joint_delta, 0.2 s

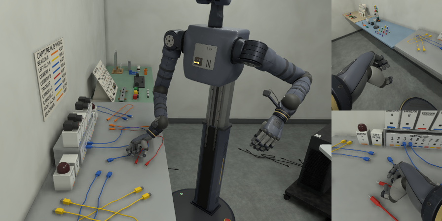R joints -1 18 -44 95 -36 -65 128, 460 -123 21, 47 31 -83, 54 -84 0, 11, tips 17 28 106, 17 66 108, 7 43 74, -10 41 66, -21 39 60. L joints -65 28 47 137 73 -44 18, 265 372 241, 19 -49 -85, -93 -36 0, 30, tips 15 -24 124, 21 -69 125, 4 -69 125, -12 -70 122, -27 -72 109. Torso joints 908. Base. Camera 1240 690 776, -71 -58 -40, -65 76 5

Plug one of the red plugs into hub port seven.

R515490490461494515519499t500500500i500500500m500500500r500500499l500500500 L499499499500501501498500t500500500i500500500m500500500r500500500l500500500 B500500500
